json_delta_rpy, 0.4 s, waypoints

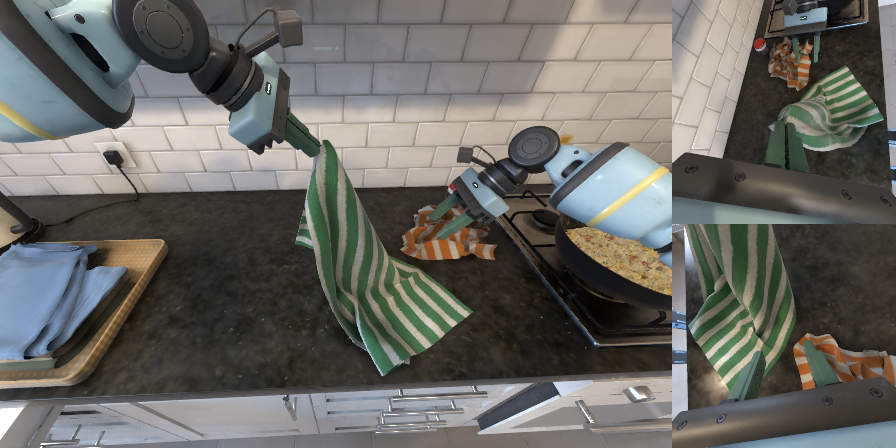R 548 -229 1047, -1 57 -82, 100 1 0, 50. L 512 39 1243, 35 -57 -74, -91 0 -42, 2. Base. Head 0 42. Camera 143 0 1410, 74 0 -67, 0 -100 0

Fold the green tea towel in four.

{"right": {"position": {"x": 0.2, "y": 0.3, "z": -0.1}, "rotation": {"roll": -0.1, "pitch": 0.0, "yaw": 0.0}}, "left": {"position": {"x": 0.1, "y": 1.1, "z": -1.1}, "grip": 0.00}, "base": {"forward": 0.0, "left": 0.1, "turn_left": 0.0}}
